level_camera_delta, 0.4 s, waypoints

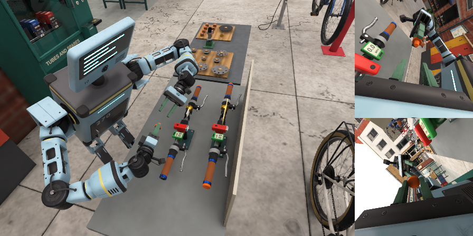R -140 719 632, 29 0 96, -42 90 13, 29. L -107 717 736, -55 38 -74, -73 -65 21, 40. Base. Camera 987, -5 72 69, 100 6 0

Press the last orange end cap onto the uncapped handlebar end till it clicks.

R472552352501499502471 L575486643520485477500 B500500500
